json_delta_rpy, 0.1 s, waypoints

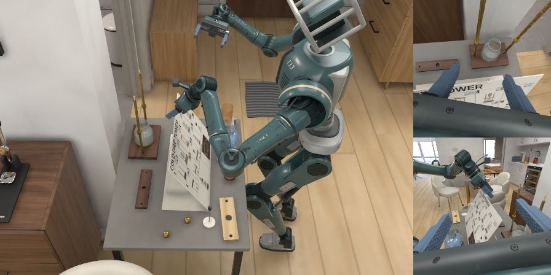R 478 -147 424, 1 100 -7, 98 0 22, 110. L 529 201 327, 64 -5 -77, -9 -100 0, 74. Base. Camera 129 1307 1450, 16 -65 -74, -97 -25 2

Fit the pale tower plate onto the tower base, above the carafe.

{"right": {"position": {"x": -0.2, "y": -0.4, "z": 0.1}}, "left": {"position": {"x": 0.2, "y": -0.3, "z": 1.1}, "rotation": {"roll": 0.0, "pitch": -0.1, "yaw": 0.2}}, "base": {"forward": -8.7, "left": -25.1, "turn_left": 8.1}}
